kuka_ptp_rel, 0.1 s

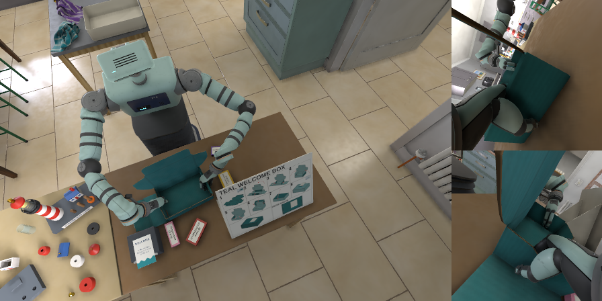R joints 83 36 -55 58 141 -98 -27, 588 -73 799, -24 1 -97, -8 100 3, 0, tips 15 31 104, 17 42 105, 4 43 105. L joints 58 61 -42 102 101 -55 -27, 581 155 798, 32 -9 -94, -20 97 -16, 5, tips 12 -26 104, 17 -43 104, 3 -44 105. Torso joints 136. Base. Camera 957 178 1878, -44 10 -89, 29 95 -4

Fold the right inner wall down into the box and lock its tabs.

R: PTP_REL {A1 -0.01, A2 -0.18, A3 0.00, A4 -0.33, A5 -0.03, A6 -0.03, A7 -0.17}
R: SET_thumb({thumb_x 0.0, thumb_y -1.0, thumb_z 0.0})
R: SET_index({index_x 0.0, index_y 1.0, index_z 0.0})
L: PTP_REL {A1 -0.19, A2 -0.51, A3 -0.17, A4 -0.52, A5 -0.33, A6 0.23, A7 -0.42}
L: GRIP(0.0)
